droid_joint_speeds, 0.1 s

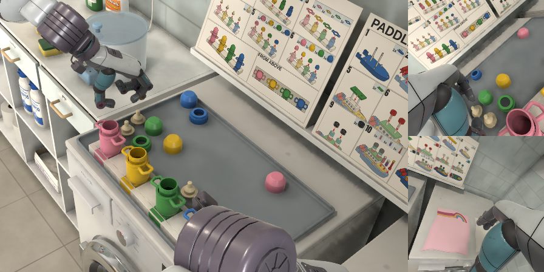R joints 104 65 -72 103 -113 72 -142, 769 -377 303, 1 0 -100, 100 0 1, 119, tips 21 -14 152, 30 130 154, 6 130 154. L joints 125 72 -122 121 -135 57 -103, 652 370 106, 1 1 -100, -98 -19 -1, 23, tips 24 -26 133, 25 -84 135, 9 -55 93. Torso joints 492. Camera 531 -653 912, 23 71 -66, 96 -26 6

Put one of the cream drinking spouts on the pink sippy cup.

[0.00, 0.00, 0.00, 0.01, -0.01, 0.01, 0.01, 0.00, 0.000, 0.000, 0.000, 0.000, 0.000, 0.000, 0.000, 0.000, 0.000, -0.21, -0.05, -0.03, -0.10, -0.22, -0.14, 0.16, 0.85, 0.000, 0.000, 0.000, 0.000, 0.000, 0.000, 0.000, 0.000, 0.000, 0.001]
